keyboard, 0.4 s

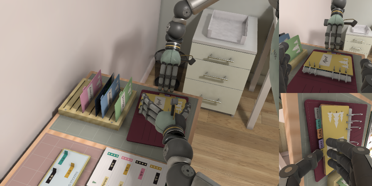R 144 709 905, -13 73 -67, -12 -68 -72, 6, tips 0 -14 144, 23 10 146, 0 10 147, -23 10 147. L 122 637 723, -5 16 99, 100 8 4, 126, tips 0 76 145, 23 -74 147, 0 -74 147, -23 -74 147. Base. Camera 747, 4 63 77, 100 -6 0

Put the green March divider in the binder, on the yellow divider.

R> a22 r25 i8 q13 j4 z2 index 0 1 1 middle 0 2 0 ring 0 2 0
